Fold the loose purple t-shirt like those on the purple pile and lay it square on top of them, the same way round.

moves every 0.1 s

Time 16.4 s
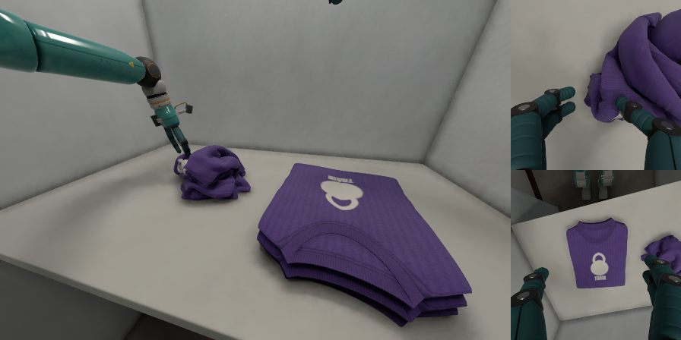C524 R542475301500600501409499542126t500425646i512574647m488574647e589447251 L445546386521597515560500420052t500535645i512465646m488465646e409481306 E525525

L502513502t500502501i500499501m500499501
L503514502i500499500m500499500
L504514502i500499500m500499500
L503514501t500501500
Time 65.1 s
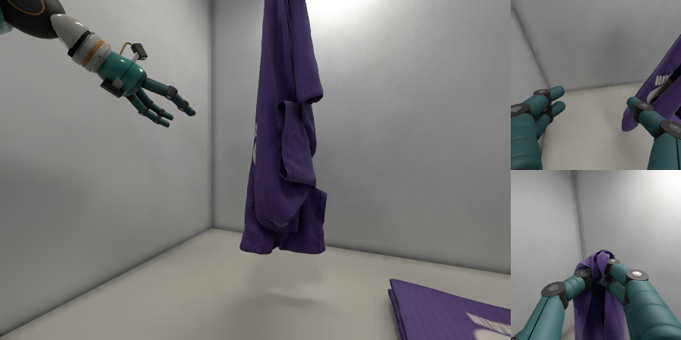C500 R517377343470500596596500530000t500496646i512504647m488504647e570440269 L453467352555542572580500439085t500552645i512450646m488450646e370471263 E510500

hold
hold
hold
hold
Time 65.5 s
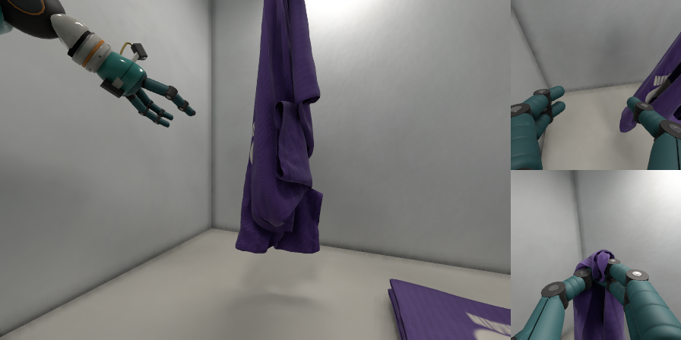C500 R517377343470500596596500530000t500496646i512504647m488504647e570440269 L453467352555542572580500439085t500552645i512450646m488450646e370471263 E510500

hold
hold
hold
hold
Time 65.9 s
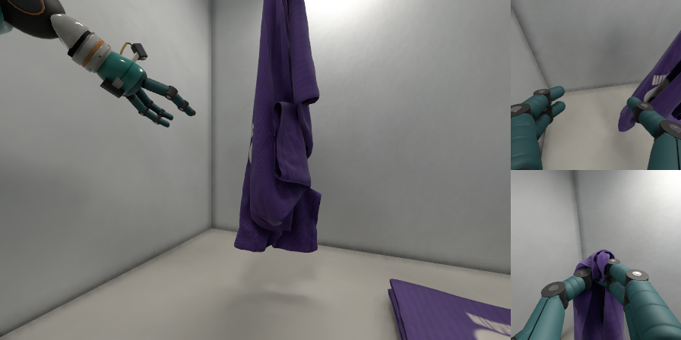C500 R517377343470500596596500530000t500496646i512504647m488504647e570440269 L453467352555542572580500439085t500552645i512450646m488450646e370471263 E510500

hold
hold
hold
hold
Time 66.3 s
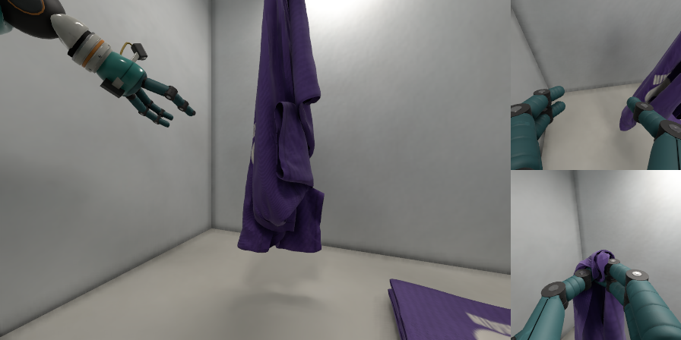C500 R517377343470500596596500530000t500496646i512504647m488504647e570440269 L453467352555542572580500439085t500552645i512450646m488450646e370471263 E510500

hold
hold
hold
hold
hold
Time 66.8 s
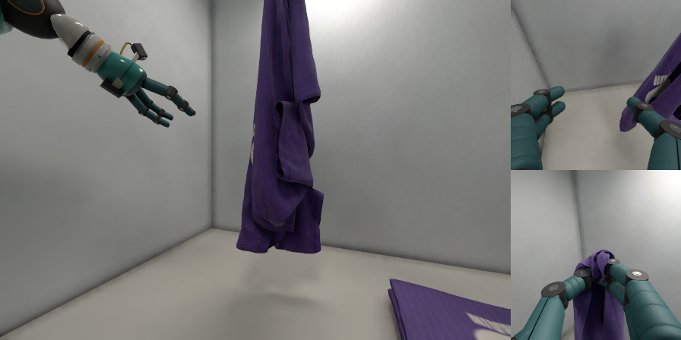C500 R517377343470500596596500530000t500496646i512504647m488504647e570440269 L453467352555542572580500439085t500552645i512450646m488450646e370471263 E510500

hold
hold
hold
R501500499500501500500 L502500499
R503500499500503500500 L505499499
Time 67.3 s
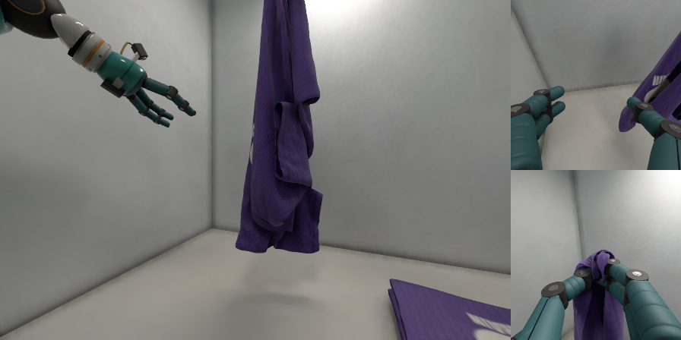C500 R518377342472500596596500528000t500496646i512504647m488504647e570440269 L454467352555542572580500439085t500552645i512450646m488450646e370471263 E510500

R505500499501505500500 L509498498501501500500
R506501499501507500500 L511498498501502499500
R508502499501509500500 L513498497501502499500
R508501499502509500500 L515497496501501499500
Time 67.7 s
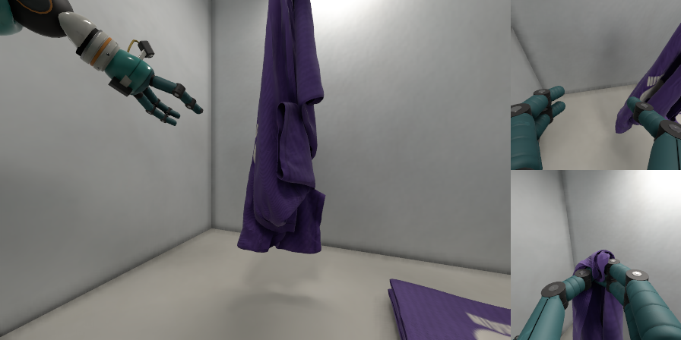C500 R521378342482498598598500518000t500496646i512504647m488504647e571440268 L459466350557540571578500438085t500552645i512450646m488450646e371472265 E510500

R509502499502510500500 L516497495501501499500
R510502499501510500500 L516498495501502499500
R509501498502510500500 L516498495
R509501499502510500500 L516497494501501499500
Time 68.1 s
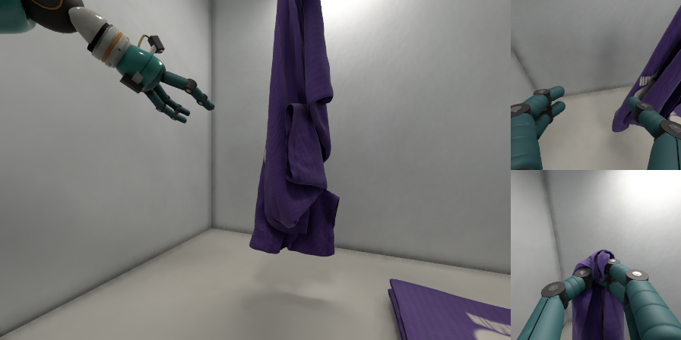C500 R525378341497496600600499503000t500496646i512504647m488504647e571440268 L466465348559539571577500436085t500552645i512450646m488450646e374473269 E510500

R509502499501510500500 L516497494501501499500
R509501499501510500500 L516497494501502499500
R509501499502510500500 L516497493501502499500
R509501499502510500500 L515497493501501499500
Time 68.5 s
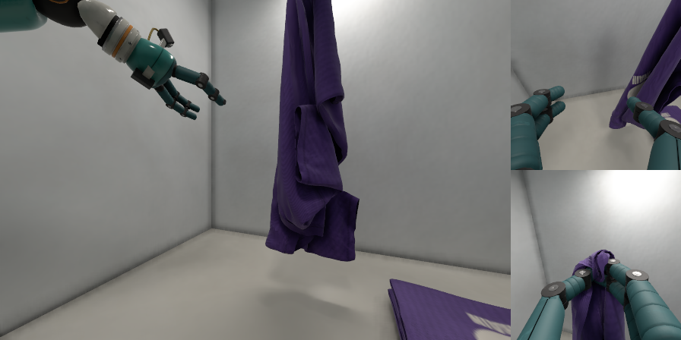C500 R530379341512494599599499488000t500496646i512504647m488504647e570439268 L473463345561537570576500434085t500552645i512450646m488450646e377474272 E510500

R508501499502510500500 L516498492501501499500
R509501499501510500500 L516498492501502499500
R509502499501510500500 L515497491501502499500
R509502499501510500500m500474485e498495498 L515497491502502499500
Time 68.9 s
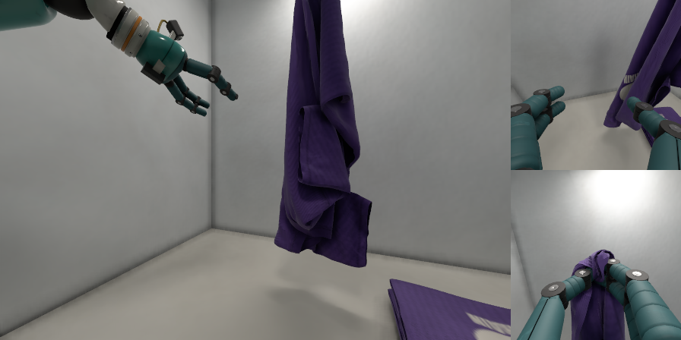C500 R534380340527492596596500473000t500496646i512504647m488503647e568438268 L479462341563534569574500433085t500552645i512450646m488450646e379475275 E510500

R509502499501510499500 L516497491502502499500
R510501499502510499500 L516498490501502499500t500499500
R509501500502510499500 L516496489501503498500
R509501500501510499500 L515497490502503498500i500501500m500501500
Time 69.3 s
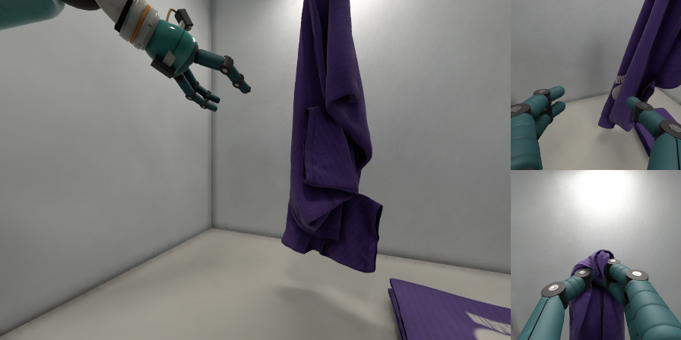C500 R538380340541489591591499459000t500496646i512504647m488503647e567436268 L486461337566532568571500430084t500551645i512450646m488450646e382475278 E510500

R508501499501510499500 L516497489502503498500
R509501499501510499500 L516497489501503498500t500499500m500502500
R509501500501510499500 L516498489501503498500m500501500
R510501500502510500500 L516498489502503499500i500501500m500501500
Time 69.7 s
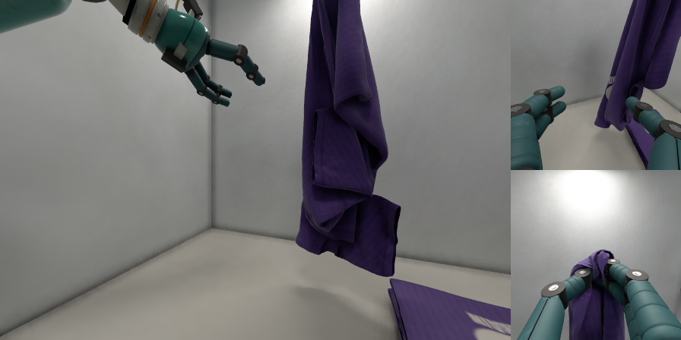C500 R543380340554488583584499446000t500496646i512504647m488503647e564435268 L493460332570528565568500427083t500550645i512450646m488451646e386477281 E510500

R509502500502510499500 L516497488502503498500
R509502500501510499500 L516497487502503498500m500501500
R509501499501510499500 L517498487501503498500
R509501499502510499500 L517498487501503499500i500501500m500502500
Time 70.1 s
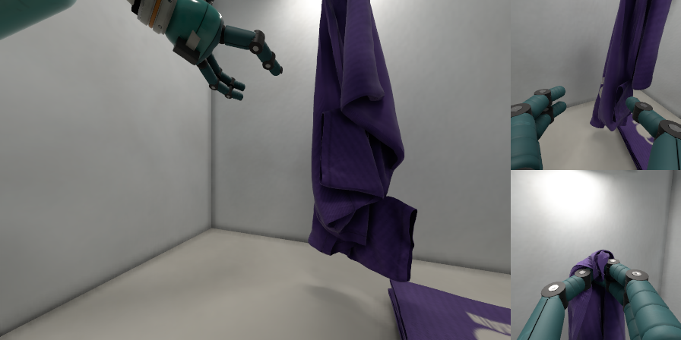C500 R547381339565485574575499434000t500496646i512504647m488503647e561435268 L500458327574525563565500424082t500550645i512451646m488451646e390478284 E510500

R509502500501510499500 L517497486501503499500t500499500m500501500
R509501500501510499500 L516497486502503498500
R509501500501509499500e494496498 L514498488i500501500
R508501500501508500500 L512498489501502499500
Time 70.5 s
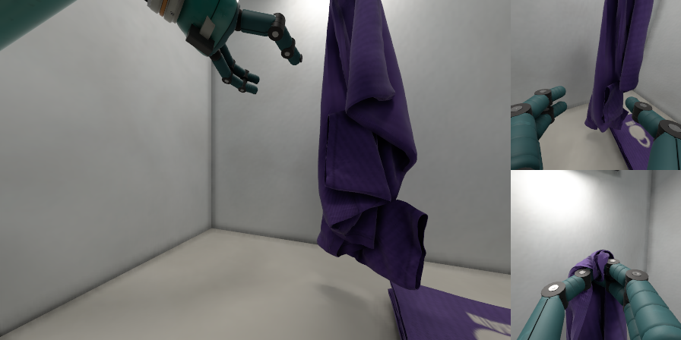C500 R551382339575483564565499424000t500496646i512504647m488503647e559435268 L507457321576522561562500422081t500549645i512452646m488452646e395479288 E510500

R506500499501506500500 L510497491501502499500
R503502500501504499500 L507500494
hold
L501500499
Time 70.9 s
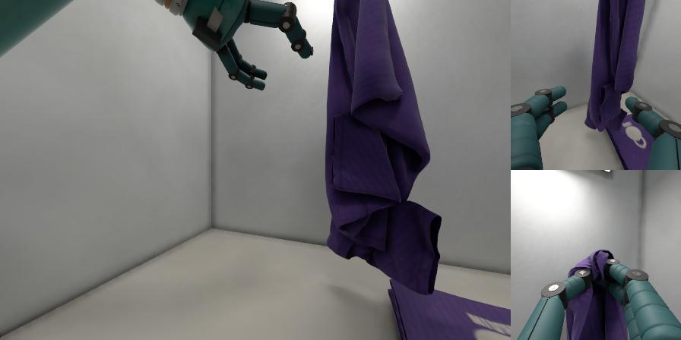C500 R553382339578482560561500421000t500496646i512504647m488503647e557435267 L510457319577521560561500421080t500549645i512452646m488452646e397479289 E510500

R500499500
hold
hold
hold
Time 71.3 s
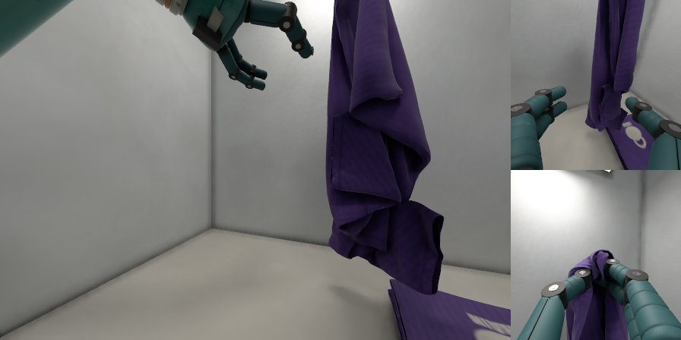C500 R553382339578482560561500421000t500496646i512504647m488503647e557435267 L510457318577521560561500421080t500549645i512452646m488452646e397479289 E510500

hold
hold
hold
hold
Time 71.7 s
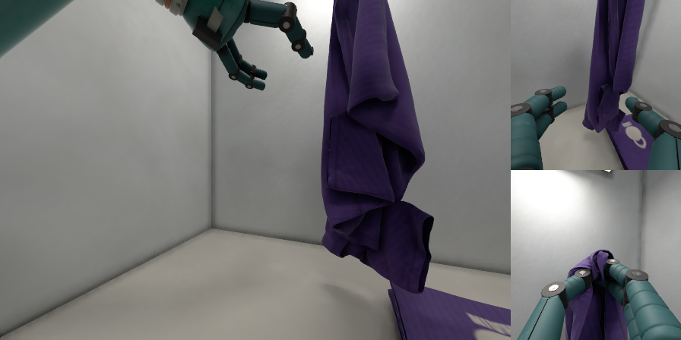C500 R553382339578482560561500421000t500496646i512504647m488503647e557435267 L510457318577521560561500421080t500549645i512452646m488452646e397479289 E510500

hold
hold
hold
hold
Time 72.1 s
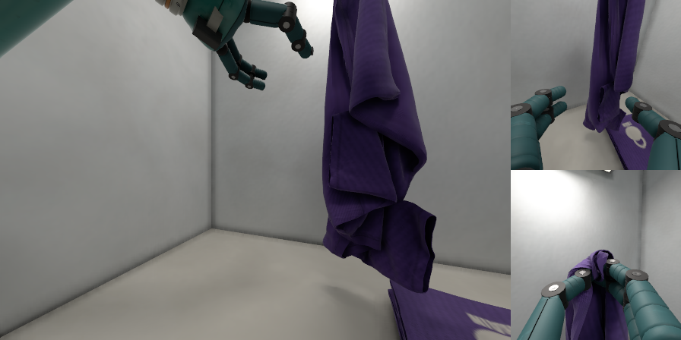C500 R553382339578482560561500421000t500496646i512504647m488503647e557435267 L510457318577521560561500421080t500549645i512452646m488452646e397479289 E510500

hold
hold
hold
hold
hold
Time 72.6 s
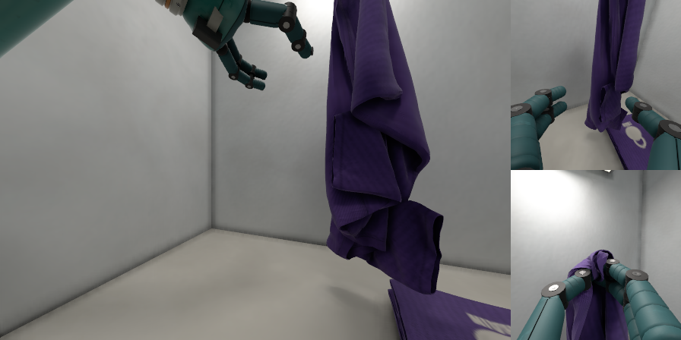C500 R553382339578482560561500421000t500496646i512504647m488503647e557435267 L510457318577521560561500421080t500549645i512452646m488452646e397479289 E510500

hold
hold
hold
hold
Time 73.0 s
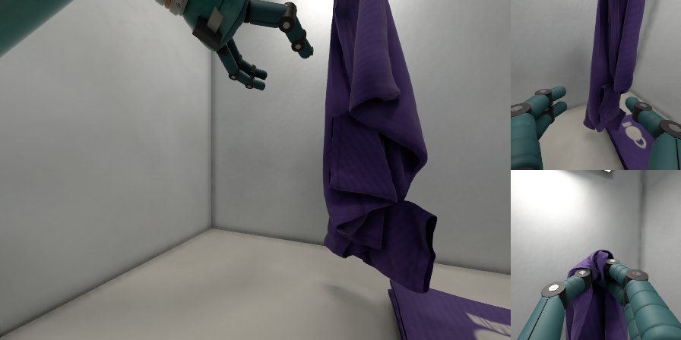C500 R553382339578482560561500421000t500496646i512504647m488503647e557435267 L510457318577521560561500421080t500549645i512452646m488452646e397479289 E510500

hold
hold
L502503499501501498500t500499500i500501500m500502500
L504507498503501496500t500500501m500501500
